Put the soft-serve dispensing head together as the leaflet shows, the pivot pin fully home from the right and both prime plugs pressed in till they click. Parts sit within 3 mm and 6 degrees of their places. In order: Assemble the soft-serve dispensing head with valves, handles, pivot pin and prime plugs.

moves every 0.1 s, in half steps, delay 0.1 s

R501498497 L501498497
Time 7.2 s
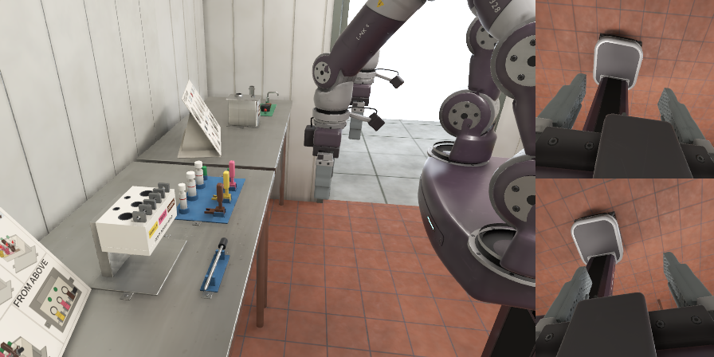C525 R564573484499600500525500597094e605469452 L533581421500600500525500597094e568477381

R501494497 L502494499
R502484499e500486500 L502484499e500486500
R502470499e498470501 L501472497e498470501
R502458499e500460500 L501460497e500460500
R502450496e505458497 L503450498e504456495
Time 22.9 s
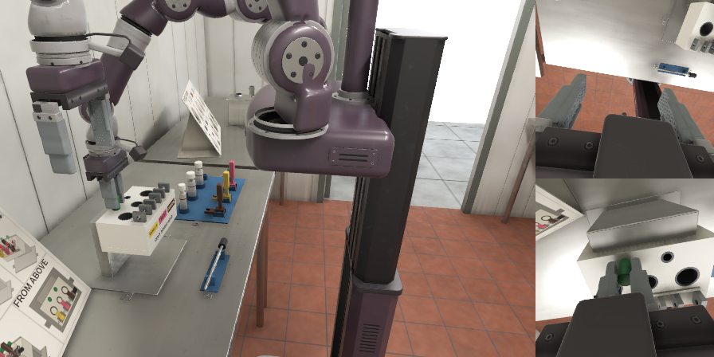C525 R415603438500600500514500599018e457493457 L436547376500600501514499599094e484440388

hold
hold
hold
R502484503
R501462502500500500508
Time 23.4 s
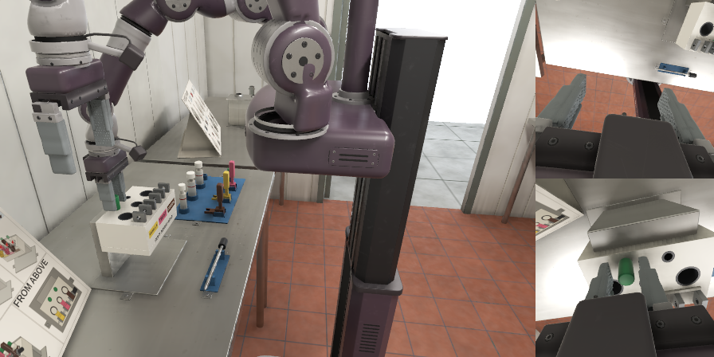C525 R415603438500600500514500599036e457493457 L436547376500600501514499599094e484440388

R505442511
R512430526
R525444556
R539472592
R547490612
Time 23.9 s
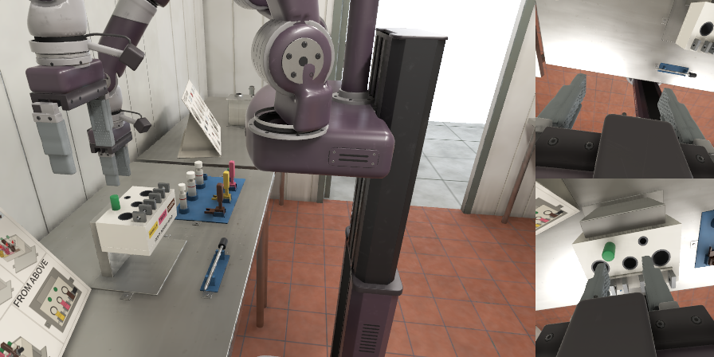C525 R419589447499600500514500599044e461480462 L436547376500600501515499599094e484440388

R550496620
R550498620
R552502619
R554510618
R554518615
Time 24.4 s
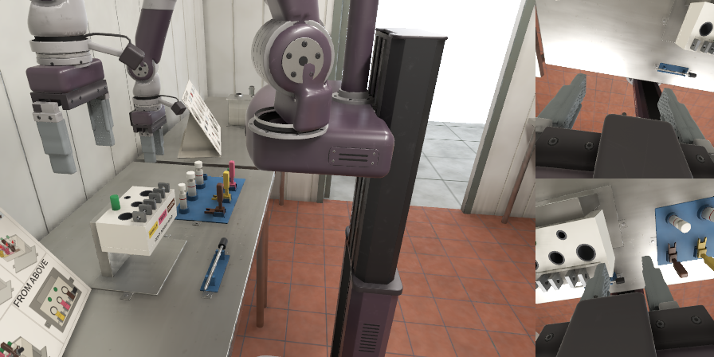C525 R432589478499600499514501599044e464470480 L436547376500600501514499599094e484440388

R554524615
R553530614502500499500
R553534614
R552534612
R554534611
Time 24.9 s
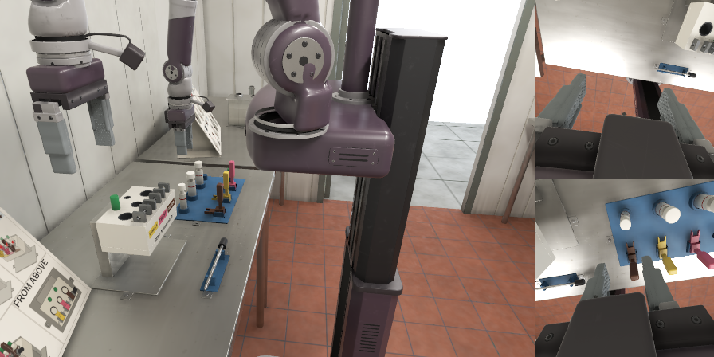C525 R446597509500600499514501599044e465472502 L436547376500600501514499599094e484440388

R554534611
R555534612
R553534614
R552534612500500500500
R552534612
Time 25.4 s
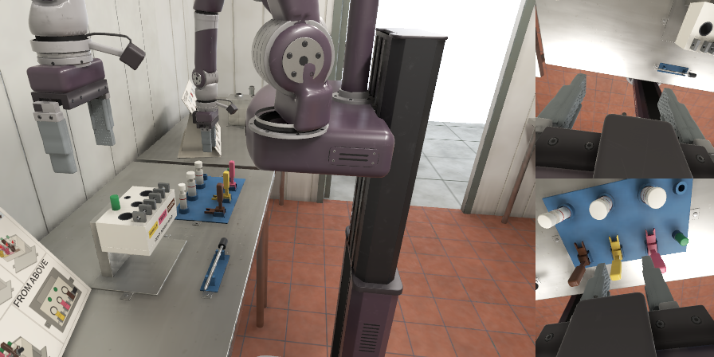C525 R460607539500600499514501599044e472481527 L436547377500600501515499599094e484440388

R550542609
R550552601
R540568579
R525582548
R512576521
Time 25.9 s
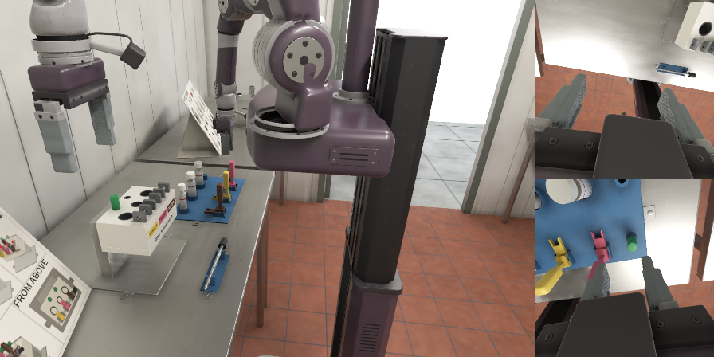C525 R471622564500600498514502599044e483496547 L436547377500600501514500599094e484440388

R506556506
R503532501
R502512499
hold
hold
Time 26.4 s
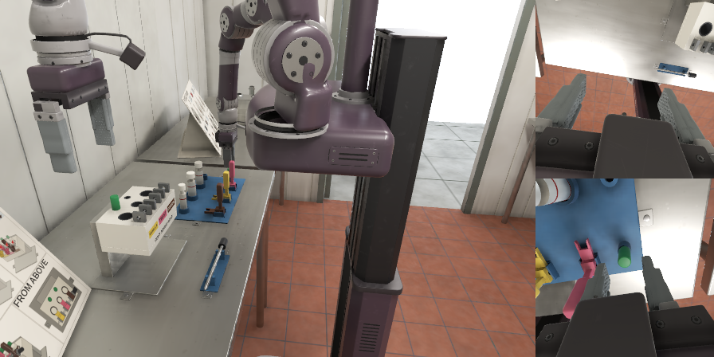C525 R472633566500600500514500599044e483509550 L436547377500600500515500599094e484440388

hold
hold
hold
R502498496
R502498496
R501498497
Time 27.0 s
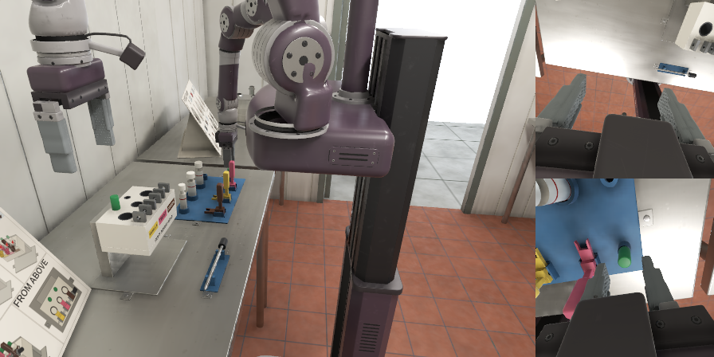C525 R472633566500600500514500599044e483509549 L436547377500600500515500599094e484440388

hold
hold
R502520499
R502542499
R503546498
R502538499
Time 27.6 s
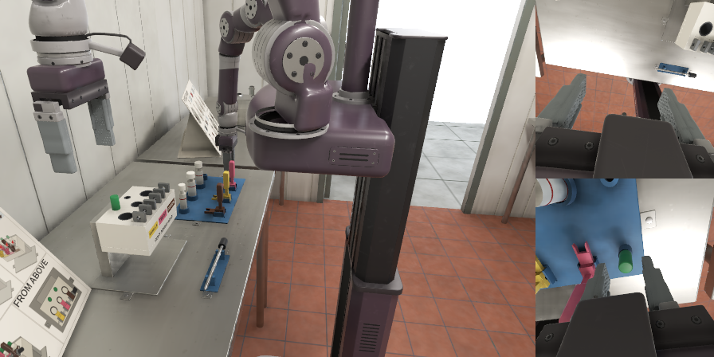C525 R472637566500600500514500599044e483514550 L436547377500600500515500599094e484440388

R502520499
R502504499
hold
R503498498501500502460
R502498499501500502460
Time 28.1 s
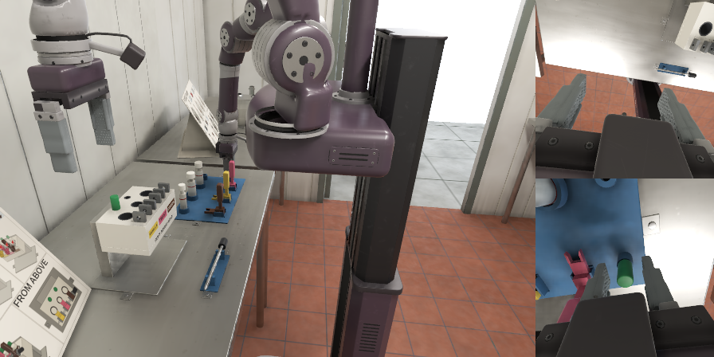C525 R472643566500600500514500599044e483519550 L436547377500600500514500599094e484440388

R502498499500500500471
hold
hold
hold
R502474499
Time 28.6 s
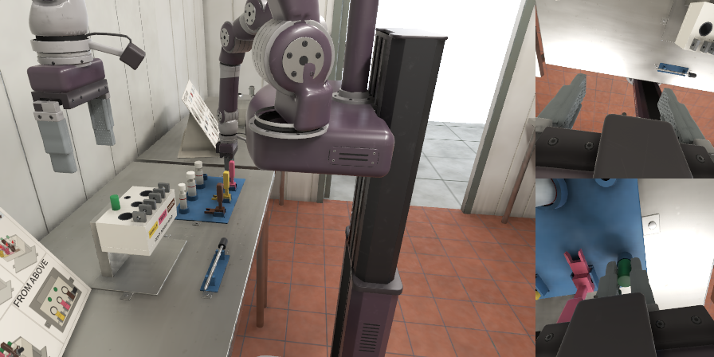C525 R472643566500600500514500599018e483519550 L436547377500600500515500599094e484440388

R502448499
R501424497
R499406496
R495392484
R484392465
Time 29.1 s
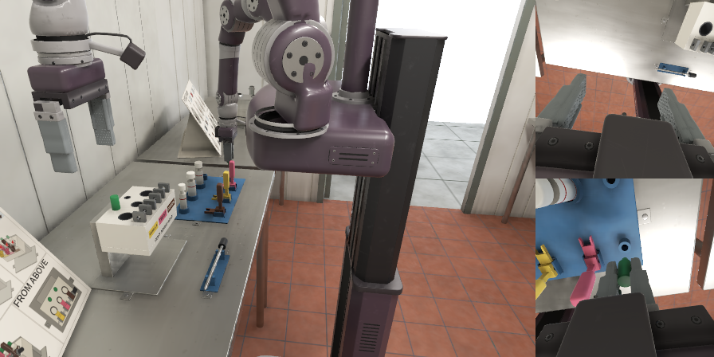C525 R471625566500600501514499599018e484504549 L436547377500600500514500599094e484440388

R466416434
R450444409
R441464395
R439474392
R439478389
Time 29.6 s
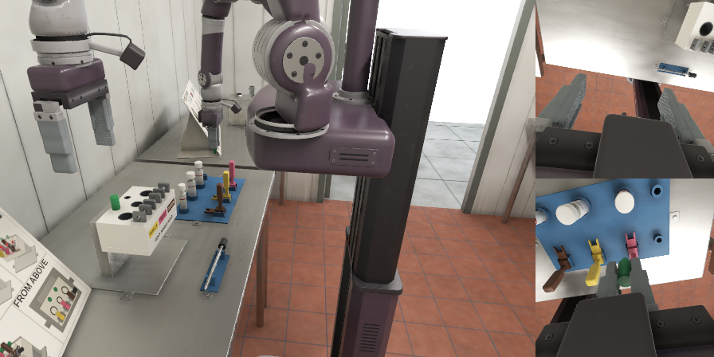C525 R459608545500600501514499599018e476484534 L436547377500600500514500599094e484440388

R441478388
R439476389
R439476389500500500500
R438476390
R438478390
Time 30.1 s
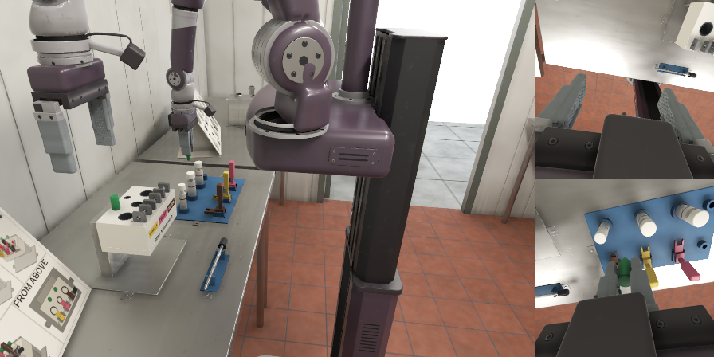C525 R442602515500600501514499599018e464479510 L436547377500600500515500599094e484440388

R439478392
R440478391
R444480389
R447482386
R457484380
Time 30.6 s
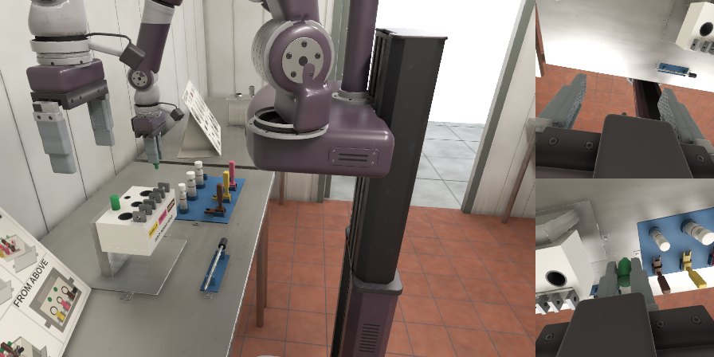C525 R425596486500600501514499599018e459478488 L436547376500600500514500599094e484440388

R470490378
R480496386
R485500400
R492508426
R497512452
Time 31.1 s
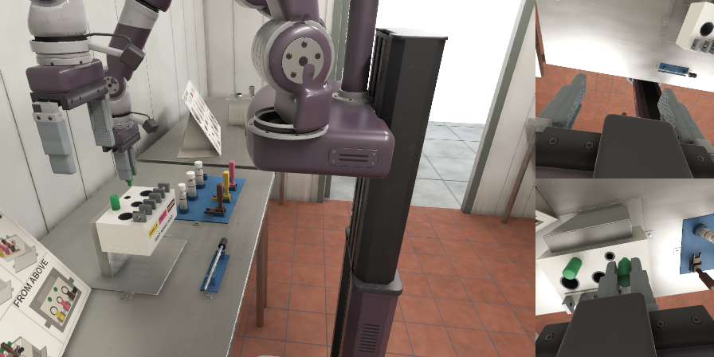C525 R417595456500600501514499599018e458482469 L436547376500600501515500599094e484440388

R500508478
hold
hold
R503498501
hold
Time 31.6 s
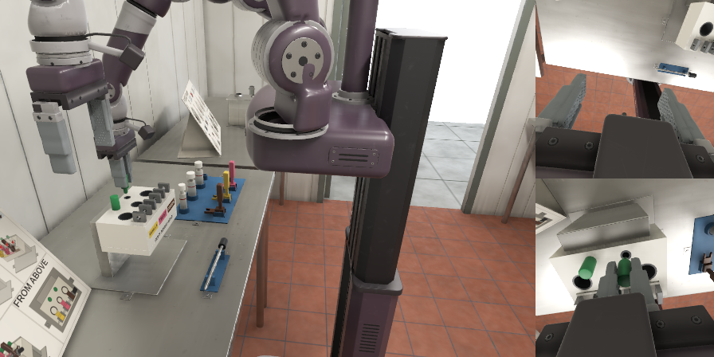C525 R417597452500600500514500599018e458484465 L436547376500600501515500599094e484440388

hold
hold
R502500503
hold
R504498502
hold
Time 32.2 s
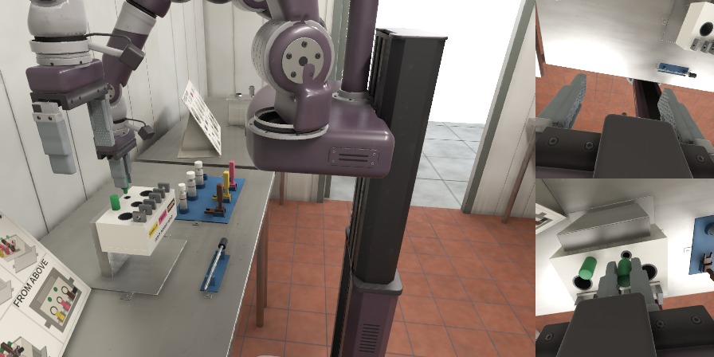C525 R417597452500600500514500599018e458485465 L436547376500600501514499599094e484440388

hold
R502510503
R502522503
R502528503
R502526503
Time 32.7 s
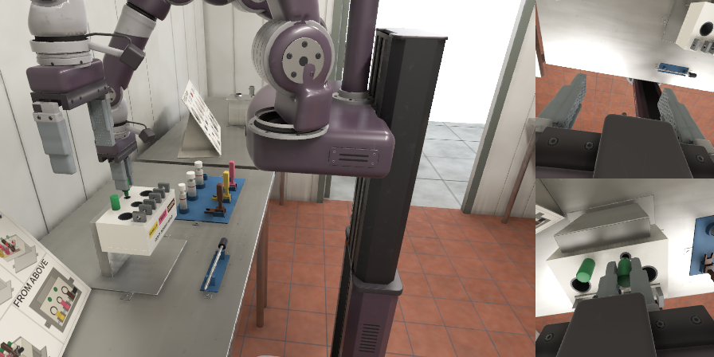C525 R417599452500600500514500599018e457487465 L436547376500600501514499599094e484440388

R503524501
R503520501
R503520501
R503524501
R503512501
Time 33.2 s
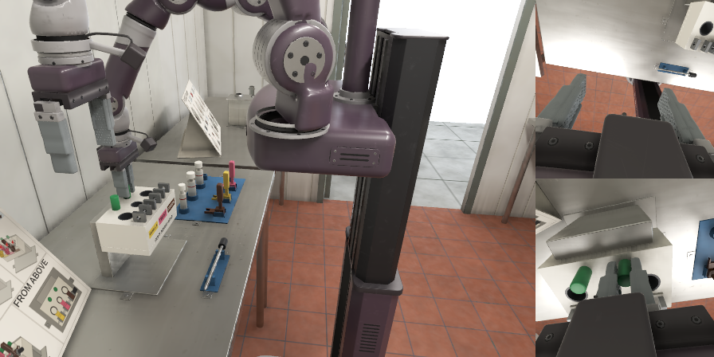C525 R417604452500600500514500599018e456491465 L437547376499600501515500599094e484440388

R503500501
R503498501
hold
hold
hold
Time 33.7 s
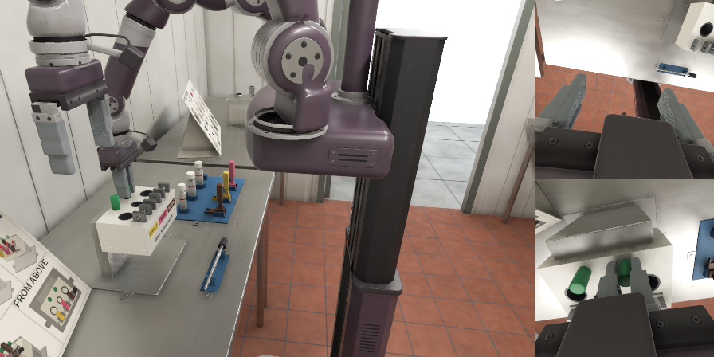C525 R417604452500600500514500599018e456490465 L436547376500600501515499599094e484441388

R502498499500500500518
hold
hold
hold
R504494502
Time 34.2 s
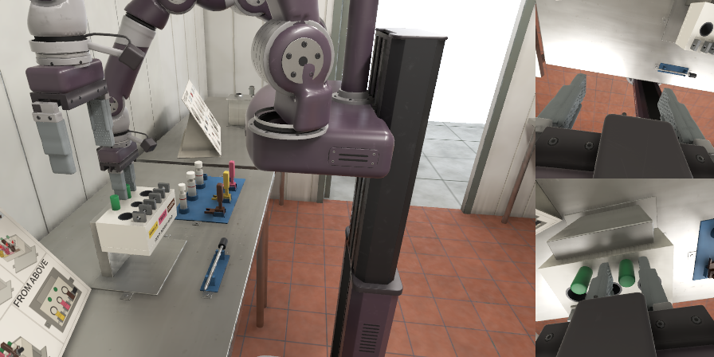C525 R417604452500600500514500599036e456490465 L436547376500600501514499599094e484440388

R502474503
R503452505500500500517
R508436519
R515434541
R523454578
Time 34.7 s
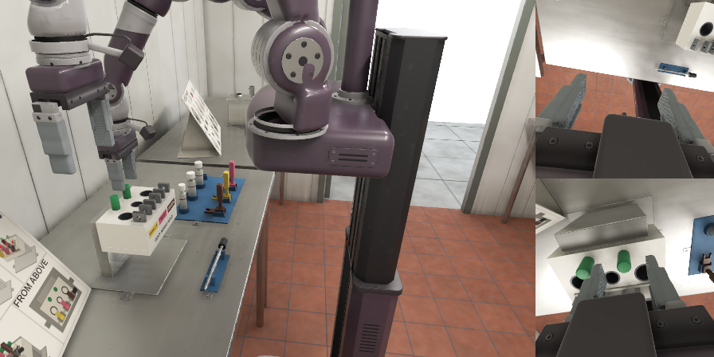C525 R418595454499600500514500599053e459482467 L436547376500600501515499599094e484440388

R531482609
R535504623
R536516625
R537534619
R539550613
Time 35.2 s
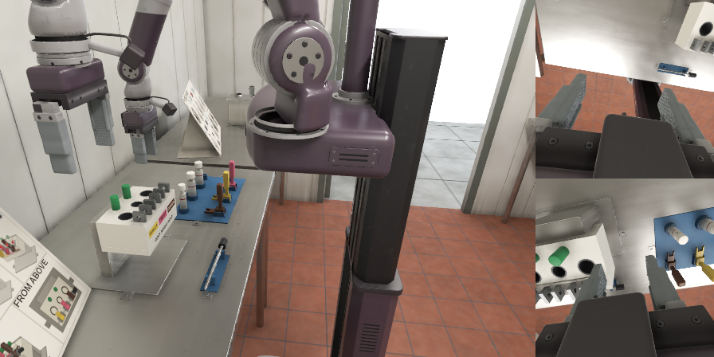C525 R425591481499600499514501599053e461474484 L436547376500600501514499599094e484440388

R537560607
R538566605
R538568605
R538566605
R535562597
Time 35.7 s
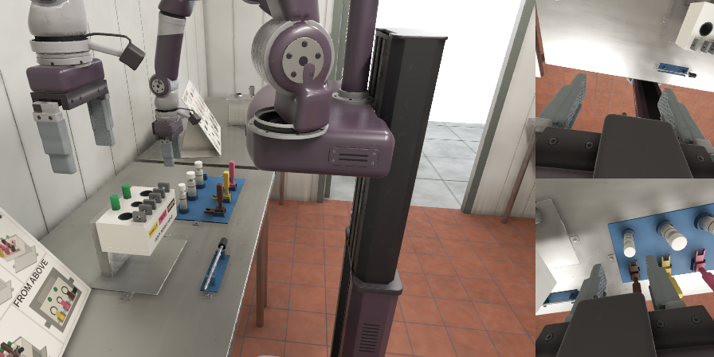C525 R435607510500600499514501599053e459485505 L436547376500600501514499599094e484440388

R532556585
R525542563
R516526542
R509512521
hold
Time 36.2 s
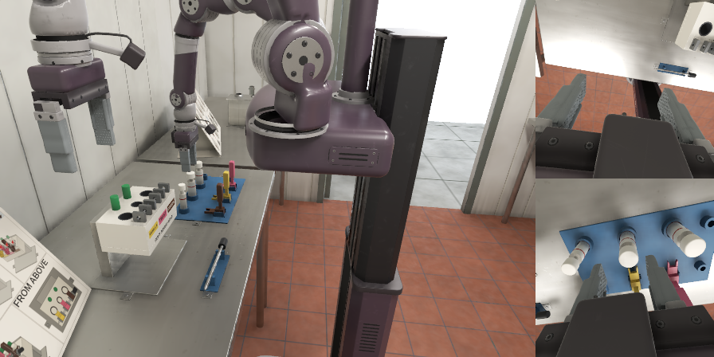C525 R442620530500600500514500599053e461497521 L436547377500600500514500599094e484440388

R502500499500500500500
hold
hold
R502520499
R499540498
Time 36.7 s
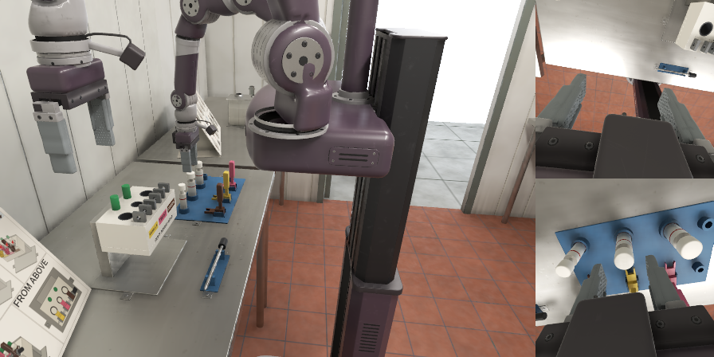C525 R442621531500600500514500599053e461497521 L436547377500600501515500599094e484440388

R499542498
R500534500
R503520501
hold
hold
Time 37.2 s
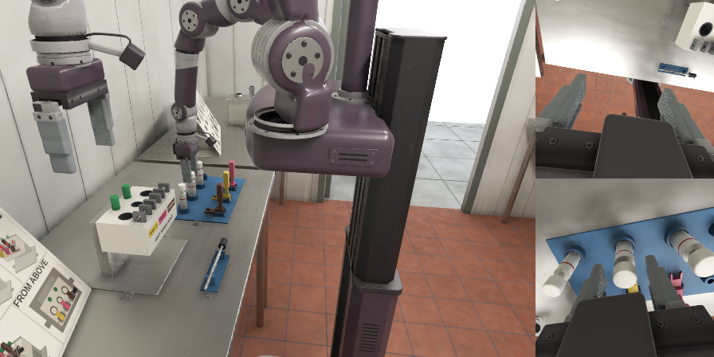C525 R441631531500600500514500599053e460507522 L436547377500600500515500599094e484440388

hold
R502498499500500500460
R500498500500500500460
R500498500500500500465
hold
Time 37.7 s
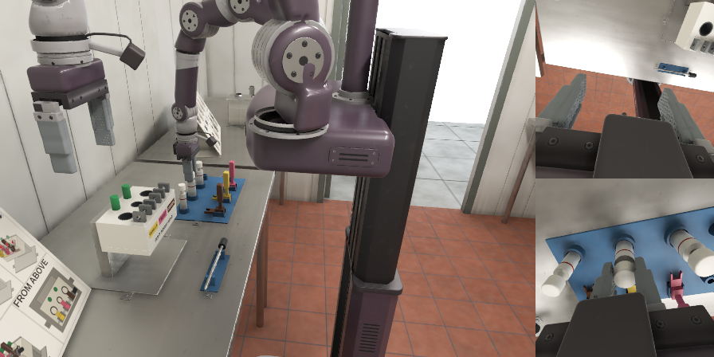C525 R442630531500600500514500599027e460507522 L436547377500600500514500599094e484440388

hold
hold
R502476499
R502448499
R502420499
R502398496
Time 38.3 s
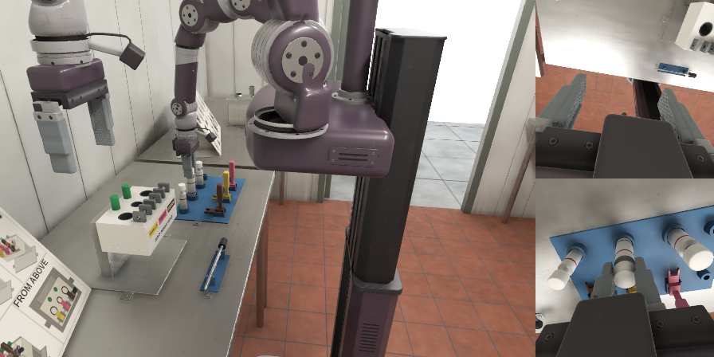C525 R441625531500600500514500599027e460501521 L436547377500600500514500599094e484440388

R499384484
R496382464
R489400433
R482424404
R477440386
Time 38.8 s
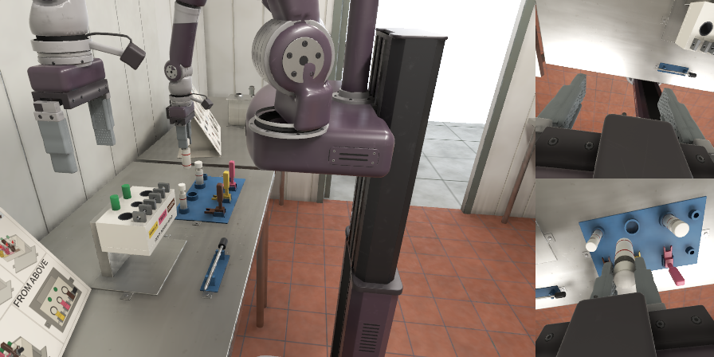C525 R440597523499600501514500599027e466476512 L436547377500600500514500599094e484440388

R476448379
R478450378
R479452377
R478458376
R478466376
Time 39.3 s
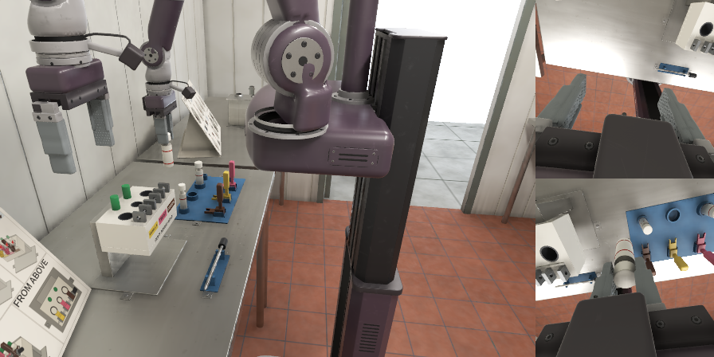C525 R433583491500600501514499599027e468465490 L436547376500600500514500599094e484440388

R480480372500500500500
R481490369
R483496368
R484496370
R488498379
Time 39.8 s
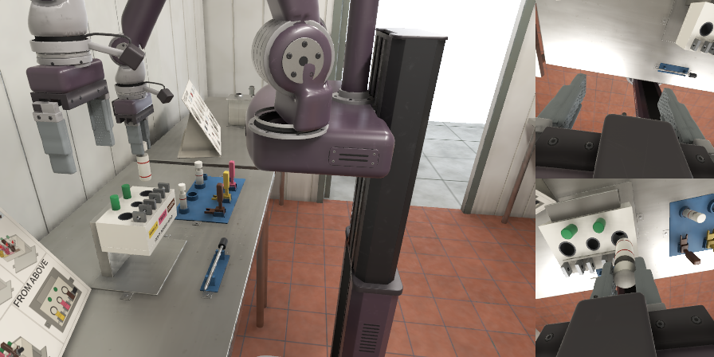C525 R427578456500600502514498599027e469466469 L436547376500600500514500599094e484440388

R489498392
R493502421
R495506448
R498504475
hold
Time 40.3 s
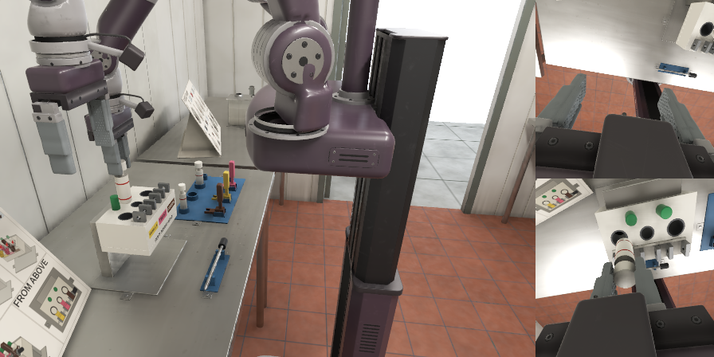C525 R424578431500600501514499599027e468473455 L436547376500600501514499599094e484440388

R503496501
hold
hold
hold
R501516502
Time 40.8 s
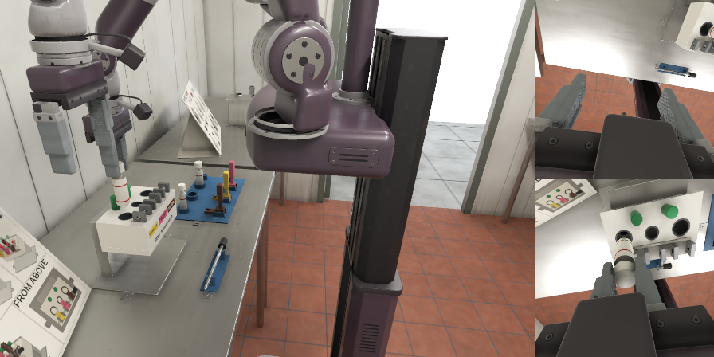C525 R424579430500600500514500599027e468474455 L436547376500600501515499599094e484440388

R501534502
R501536502
R503532501
R503530501
R503532501
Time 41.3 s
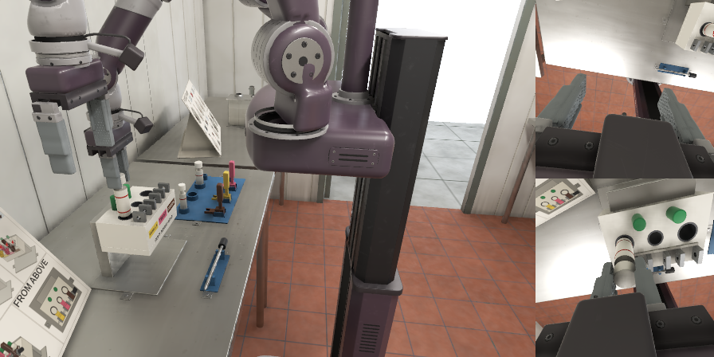C525 R424586430501600500514499599027e466479454 L436547376500600501514499599094e484440388

R503542501
R503550501
R501548502
R503540501
R503528501
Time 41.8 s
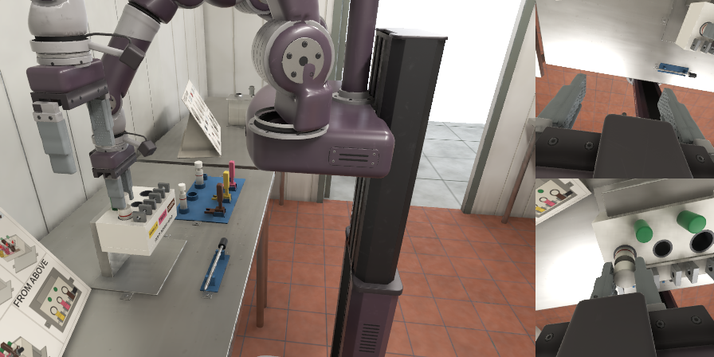C525 R424599430500600501514499599027e462488452 L436547376500600501515500599094e484440388

R503518501
R503508501
hold
hold
hold
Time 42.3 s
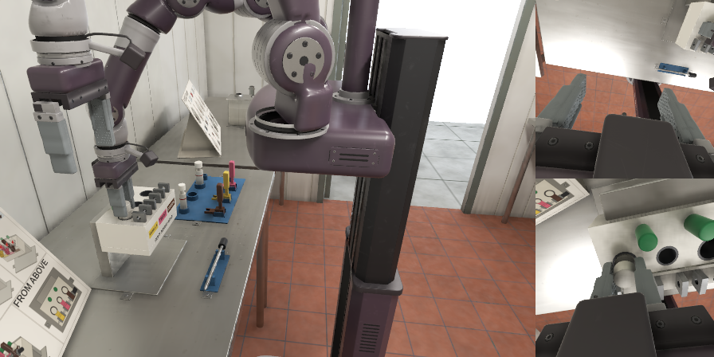C525 R424603430500600501514499599027e462492451 L436547376500600501514500599094e484440388

R501498502
hold
hold
hold
hold
hold
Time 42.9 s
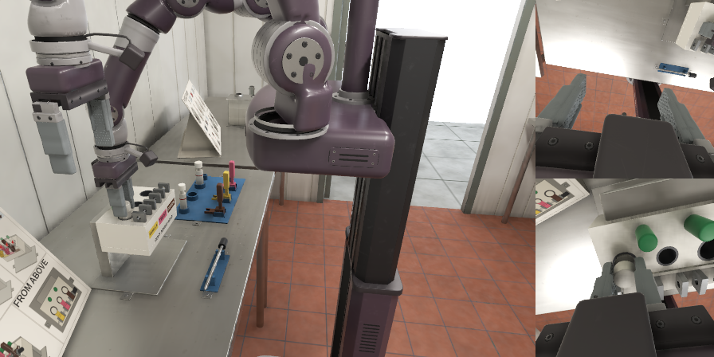C525 R424603430500600500514500599027e462491451 L436547376500600501514499599094e484440388

hold
hold
R503498501500500500517
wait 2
R502498503
R502494503
R504474502
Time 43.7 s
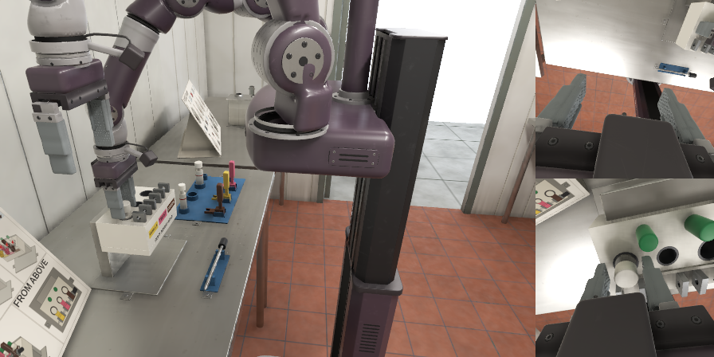C525 R424603430500600501514499599044e462491451 L436547376500600501514499599094e484440388

R503452505
R505438523498500501503
R510438548
R517460587
R520484618
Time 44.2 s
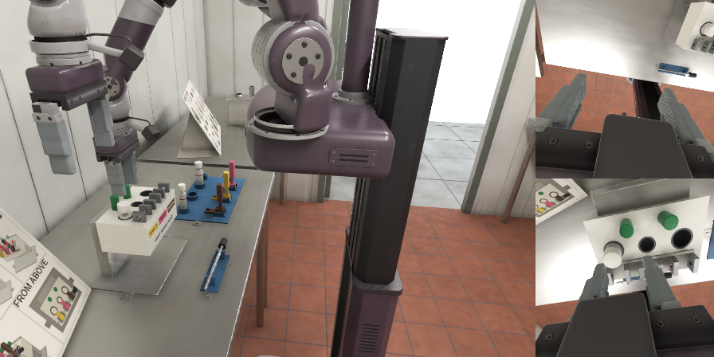C525 R425590437499600499514501599047e464480456 L436547376500600501515499599094e484440388

R521494630
R522496632
R524504631
R526516627
R526538619
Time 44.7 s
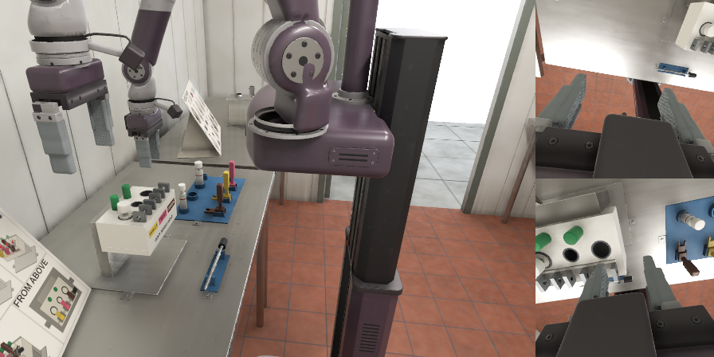C525 R430590472499600499514501599047e464472476 L436547376500600501514499599094e484440388

R525562611
R523582600
R520592589
R521590579
R518578567
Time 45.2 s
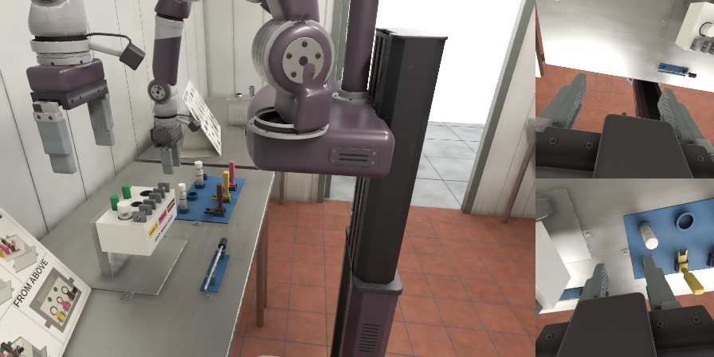C525 R436610499500600499514501599047e459484495 L436547376500600501514499599094e484440388

R516558549
R512538533
R508518516
hold
hold
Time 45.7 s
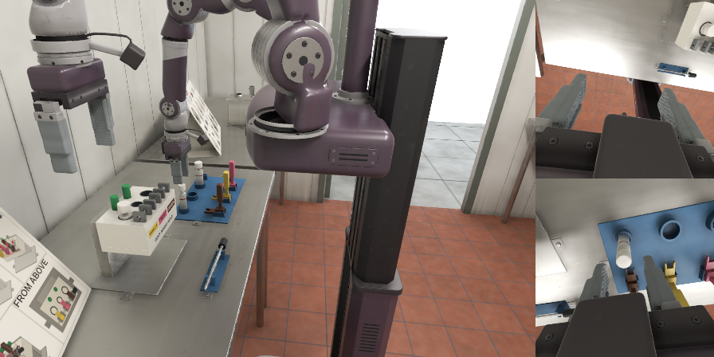C525 R439621509500600500514500599047e457496504 L436547377500600501514500599094e484440388

hold
hold
R500520500
R499540498
R500542500
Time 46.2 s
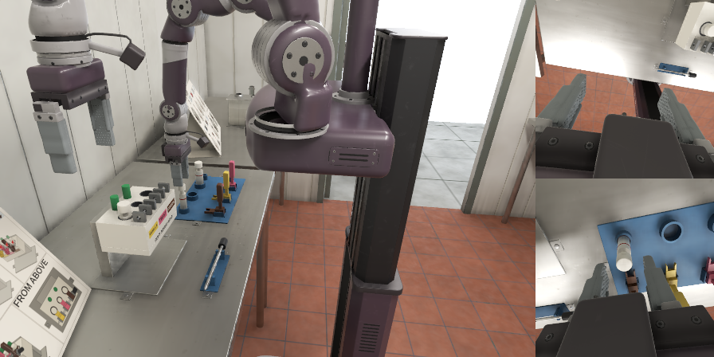C525 R438624509500600500514500599047e456498504 L436547376500600501515500599094e484440388

R500536500
R503520501
hold
hold
hold
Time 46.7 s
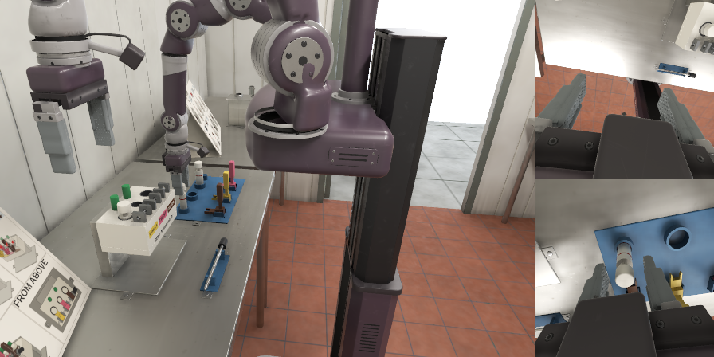C525 R438631509500600500514500599047e455506505 L436547377500600501515500599094e484440388

R502498499500500500460
R502500499500500500460
R502500499500500500462
hold
hold
